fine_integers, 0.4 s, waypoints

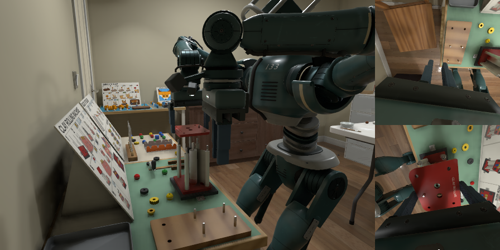R 406 42 199, 0 -1 -100, 100 1 0, 102. L 454 371 225, 0 -1 -100, -17 -99 1, 22. Base. Camera 633 746 372, -29 -93 -22, -95 30 -1
40585,4160,19868,22109,22244,-151,10175,45407,37125,22491,31242,-2643,-8,2200,0,0,0

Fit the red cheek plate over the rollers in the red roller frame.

40575,6018,18735,22170,22303,19,9178,45392,37097,22513,31242,-2645,-4,2199,-7,-2,0
